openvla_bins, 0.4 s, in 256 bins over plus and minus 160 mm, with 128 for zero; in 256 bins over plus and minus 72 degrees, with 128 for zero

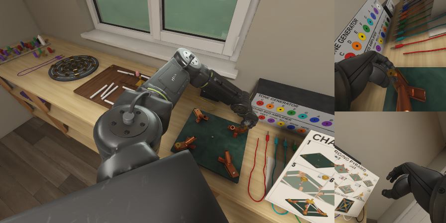R 533 302 74, 44 16 88, 52 -85 -11, 28, tips 13 19 105, 20 59 105, 5 60 105, -8 34 55, -18 33 50. L 387 76 721, -2 67 74, -98 12 -14, 16, tips 13 -24 104, 21 -52 105, 5 -54 106, -8 -34 48, -18 -34 43. Base. Head 68 48. Camera 629, 0 -67 -74

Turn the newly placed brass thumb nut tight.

128 128 128 128 128 128 89 128 128 128 128 128 128 128 128 128 128 128 128 128 128 128 128 127 129 129 161 165 7 128 127 127 128 128 129 128 128 128 127 127 127 128 128 128 128 128 128 128 128
